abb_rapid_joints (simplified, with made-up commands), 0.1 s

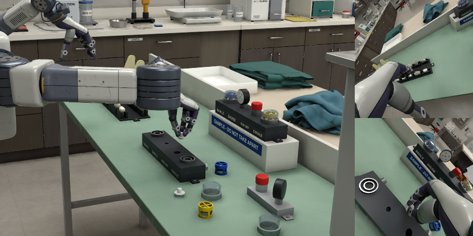R joints 93 53 -100 110 -125 65 -113, 583 -217 88, 0 0 -100, 100 0 0, 1, tips 15 38 124, 24 54 126, 6 55 125, -10 42 56, -22 41 51. L joints 81 55 -52 122 68 -101 56, 500 229 258, 0 0 -100, -100 0 0, 96, tips 15 12 123, 21 -106 124, 4 -106 125, -13 -107 122, -28 -104 102. Torso joints 667. Base. Camera -401 -1368 605, 61 73 -30, 77 -64 1
T_ROB_R: MoveAbsJ [92.8,53.4,-99.5,110.4,-125.0,64.6,-113.2], v10, fine, tool0;
T_ROB_R: g_MoveTo 1.4;
T_ROB_R: Set_thumb [15.3,38.4,124.1];
T_ROB_R: Set_index [23.6,54.2,125.6];
T_ROB_R: Set_middle [5.7,55.3,125.1];
T_ROB_R: Set_ring [-9.9,42.5,56.0];
T_ROB_R: Set_little [-22.0,41.5,51.0];
T_ROB_L: MoveAbsJ [81.0,55.4,-51.9,122.3,68.2,-100.8,56.4], v10, fine, tool0;
T_ROB_L: g_MoveTo 96.0;
T_ROB_L: Set_thumb [15.1,12.0,123.1];
T_ROB_L: Set_index [21.1,-105.6,124.2];
T_ROB_L: Set_middle [4.0,-106.2,125.3];
T_ROB_L: Set_ring [-12.5,-106.9,121.5];
T_ROB_L: Set_little [-28.1,-104.4,102.2];
Set_torso [666.7];
Set_base [0.0,0.0,0.0];

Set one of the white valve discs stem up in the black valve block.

T_ROB_R: MoveAbsJ [93.1,45.1,-99.0,109.6,-125.8,69.0,-106.7], v400, fine, tool0;
T_ROB_R: g_MoveTo 0.0;
T_ROB_R: Set_thumb [16.1,48.7,120.7];
T_ROB_R: Set_index [22.4,47.6,122.8];
T_ROB_R: Set_middle [6.2,49.8,123.0];
T_ROB_R: Set_ring [-10.0,41.9,56.1];
T_ROB_R: Set_little [-21.3,40.6,51.7];
T_ROB_L: MoveAbsJ [80.6,55.7,-52.0,122.6,68.0,-100.5,56.4], v20, fine, tool0;
Set_torso [669.2];
Set_base [-0.1,-0.2,0.0];
